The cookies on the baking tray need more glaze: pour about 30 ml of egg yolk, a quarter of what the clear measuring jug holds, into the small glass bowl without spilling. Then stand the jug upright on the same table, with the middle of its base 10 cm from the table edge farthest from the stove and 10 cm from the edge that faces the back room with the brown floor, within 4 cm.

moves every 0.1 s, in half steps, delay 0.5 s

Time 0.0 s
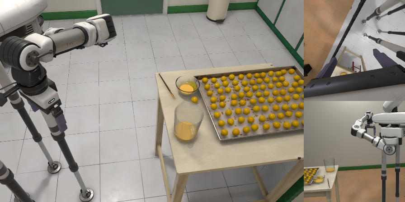C547 R430646370501600500420500560110e459620448

hold
R502502499498502501500
R503502500495504504497
R508506501490506510500
R513510501485510516494
R517514500476514522500
R522516499470516527496
R526516501465518530500
R528518502460520534496
R531518502456520534500
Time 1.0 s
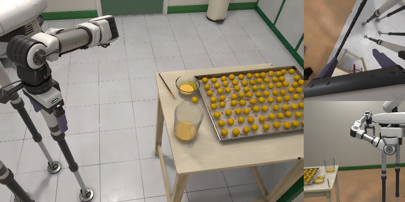C547 R431646370497600496421500562107e461622450

R531518502453518534496
R534516503450514534500e504634544
R534516503449510532496e492638540
R537516503449506532500e480634534
R538514505449502532496e468632528
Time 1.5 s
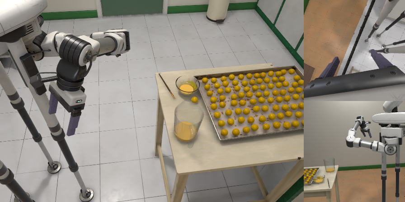C547 R438651370467588468434502575096e470643463

R540512503449496529500e458628520
R541512505448492528495e448622518
R544514506448488528500e439618512
R546514506450484526496
R547514508450480526500
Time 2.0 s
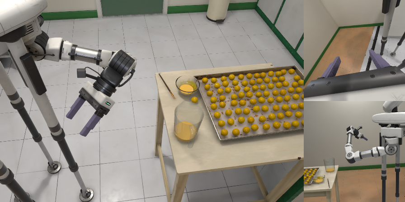C547 R446655370442556441439518577088e470678475

R549514509453476527496
R550516508456470527500
R553516509459466525495
R554516510462462525500
R555518512466460527496
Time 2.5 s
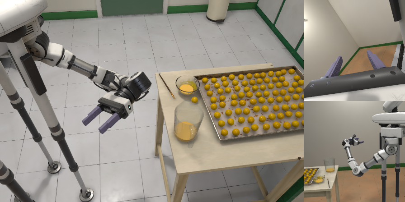C547 R459659372441501419425536555075e456711479

R555520512470456527500
R557522513473454527496
R558524515477452526500
R557524513483450527496
R558526515487448529500
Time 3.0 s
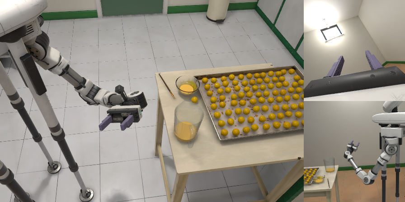C547 R473663375473456414406530515062e433733476

R556528516491448531495
R547526513496456528500
R534518510500468520500
R529514509502474516500
R526514508502476516500
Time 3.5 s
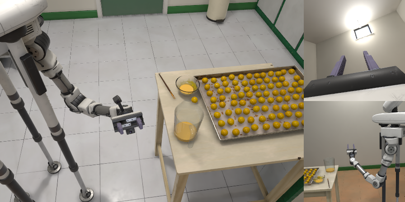C547 R487668378518438424404507472054e411744472

R529518509502472520496e481500474
R538526512507462527500e485498469
R548536515510454535496e502496472
R551534522513452535500
R547532520517454537497
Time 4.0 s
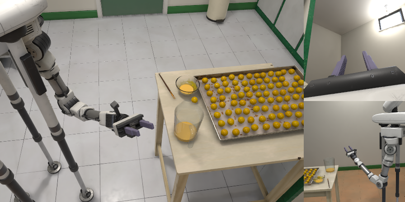C547 R499675382559445441423485438049e403746469

R545534517519458540500
R543536518520460542496
R540536518523462542500
R537534517523466542497
R535532517522470541500
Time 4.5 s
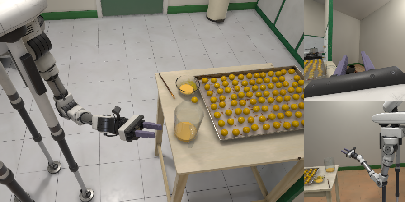C547 R511682387589469465457475413038e402746463

R529528516521474536500e543464454
R521522512517480530500
R513516508512486523497
R510510507509490516500
R506506505504494509500
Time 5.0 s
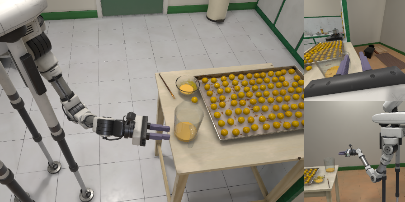C547 R521691391600506494495484401031e416739452

hold
hold
R508506501500500497500
R517514503501500494500
R531524505501500492500
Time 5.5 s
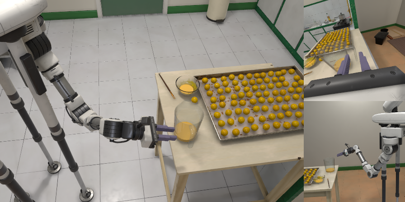C547 R526696394594530514515500401028e425731444

R541532510502500489500
R550540511502500486500
R554540510502500486500
R551532510500502490500
R546522509500500493500
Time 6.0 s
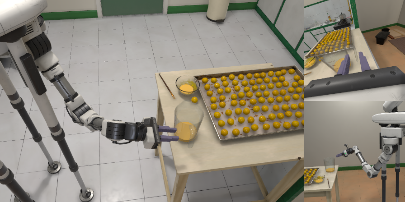C547 R529698394595529515515500401028e425731444

R539514506
R536508506
R532506507
R525504504
R517504503
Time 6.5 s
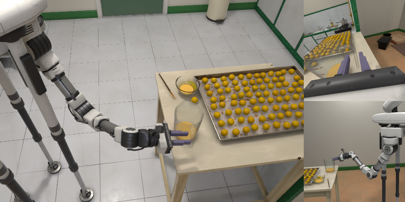C547 R541707397597519515515500401028e426732448

R511500502
R506500501
R503500500
hold
R500500500500500500472
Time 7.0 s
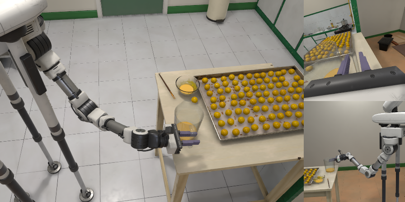C547 R551710399597517515516500401028e431729447

hold
hold
hold
hold
hold
hold
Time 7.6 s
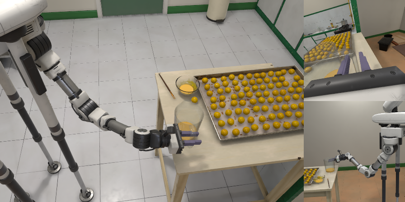C547 R552710399597517515515500401028e431729447

R500500500
hold
hold
hold
R500492500
R500480500
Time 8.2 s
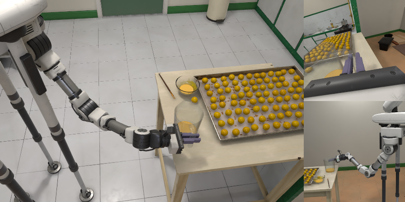C547 R552710399597517515516501401010e431729447

R502460503497500500500
R503444508497500500500e510490490
R506434523493498497500e510490493
R509434536488496497500
R514440554479494495500
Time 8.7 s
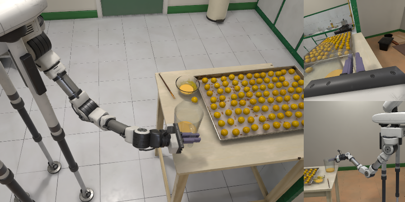C547 R552710399597517515515501401010e431729447

R517452564474494494500
R520460572471492494500
R520466572468492493500
R521468574470492492500
R521472574470492492500
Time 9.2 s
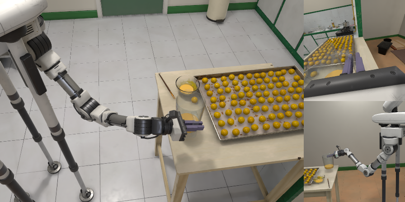C547 R554694405597517515517490402010e434726446

R521476574470492492500e505500511
R520478572469492491500
R518482573469490491500
R520484575470490489500
R520488572470492489500
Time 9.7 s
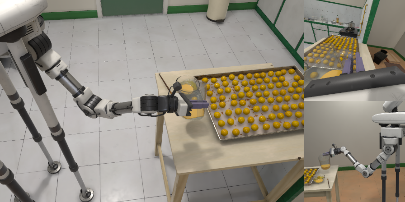C547 R559685422597516517522464409010e437726451

R516496570471492491500
R512502561471494491500
R508504551473496490500
R500502542476498490500
R495502531477498492500e488508501
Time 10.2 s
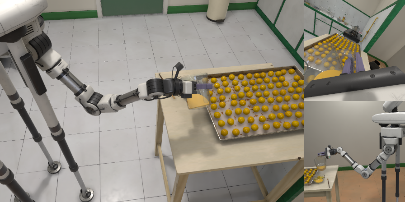C547 R564680442597513520524436427010e439726455

R492500520481498494500
R494500512486500495500
R495500511490500497500
R497498507493500497500
hold
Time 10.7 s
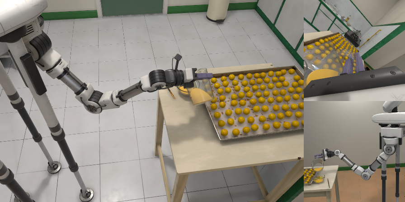C547 R567680458597509521519416449010e438728459

hold
hold
hold
hold
hold
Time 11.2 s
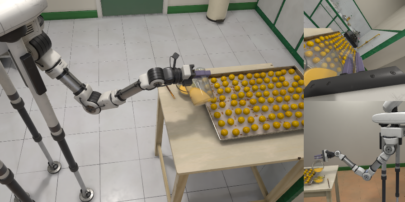C547 R566680461598508520516410459010e436729459

hold
hold
hold
R500498503499500498500
R498496504496500498500
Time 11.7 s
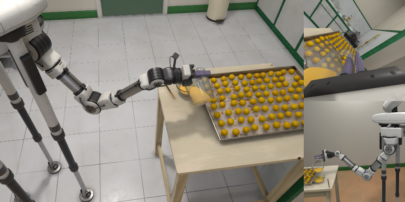C547 R566680461598508520516410459010e436729459

R496494508494500499500
R495492511493498497500
R495492514492498496500
R494492512491500494500
R494492512492500496500
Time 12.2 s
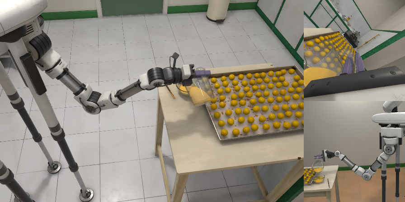C547 R566680462598508520515410459010e436729459

R495492511492500496500
R497492510490500497500
R497494510490500497500
R496494508493500497500
R496494508495500496500
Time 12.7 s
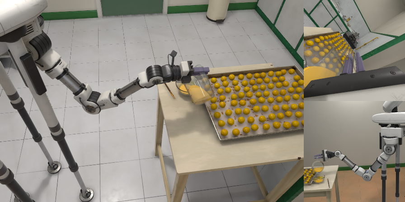C547 R564678465598506520512407467010e435730460

R497494507496500498500
R498496504497500500500
hold
hold
hold
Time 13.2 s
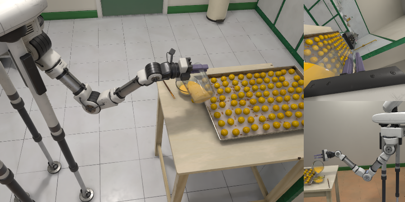C547 R563677467598505520510404473010e435730460

hold
hold
hold
hold
hold
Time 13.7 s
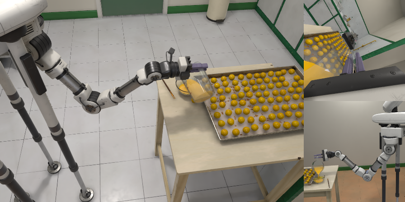C547 R563676468598504520509404475010e435730461

hold
hold
hold
hold
hold
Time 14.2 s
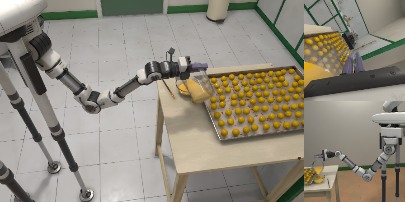C547 R563676468598504520509404475010e435730461

hold
hold
hold
hold
hold
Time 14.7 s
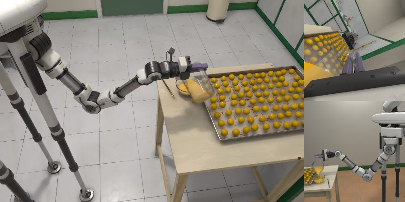C547 R563676468598504520509404475010e435730461

hold
hold
hold
hold
hold
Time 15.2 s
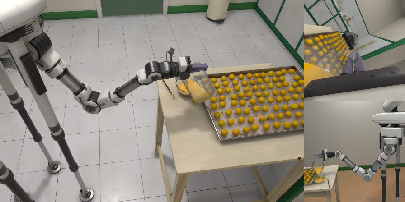C547 R563676468598504520509404475010e435730461

R502500496503500500500
R503504490507500503500
R505508484514500505500
R510510476517500507500
R511510470521500509500
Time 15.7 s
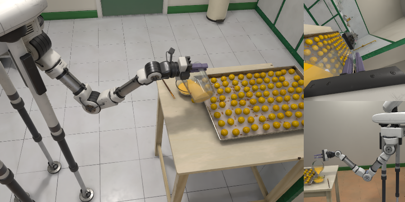C547 R563676468598504520509404475010e435730461

R511508467524500510500
R511504467527500510500
R511500470527502510500
R508498474527502510500e511488487
R508498477527500510500
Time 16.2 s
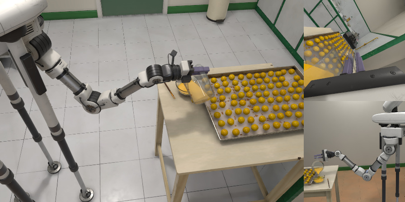C547 R564678465598506520513407466010e436730460

R508496477527500510500
R508496480526500508500
R506496481524500510500
R507496483527500510500
R505498484527500510500
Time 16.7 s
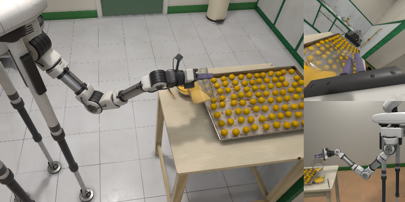C547 R567679457597510522521420444010e439727458

R505498486527502510500
R503500488524502510500
R503502490523500508500
R503500493523500508500
R501500494521500509500
